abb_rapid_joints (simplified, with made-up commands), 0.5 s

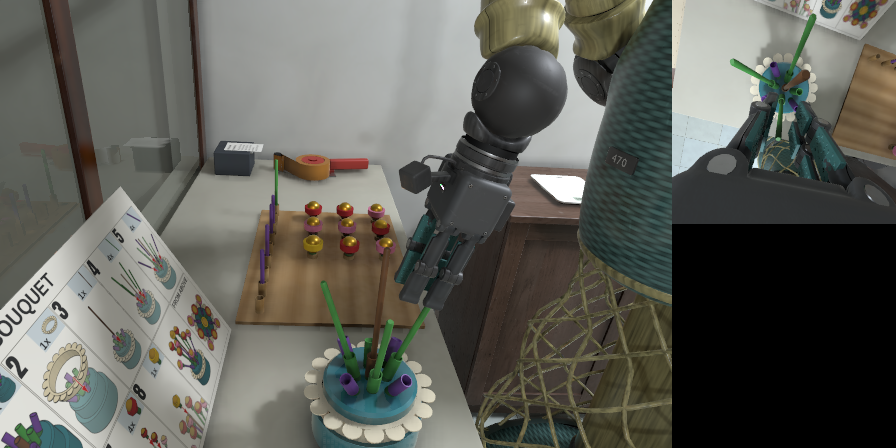R joints 140 -8 48 115 -65 -39 104, 578 177 1020, 27 -3 -96, -14 -99 -1, 26. Torso joints 677. Base. Camera 778 611 1324, -18 -87 -45, -98 17 6
MoveAbsJ [140.0,-7.8,47.6,114.7,-65.3,-39.4,103.9], v10, fine, tool0;
g_MoveTo 25.8;
Set_torso [676.9];
Set_base [0.0,0.0,0.0];

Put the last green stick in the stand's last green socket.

MoveAbsJ [143.2,-0.3,48.1,118.8,-64.2,-42.2,99.7], v150, fine, tool0;
Set_base [0.1,0.0,0.0];
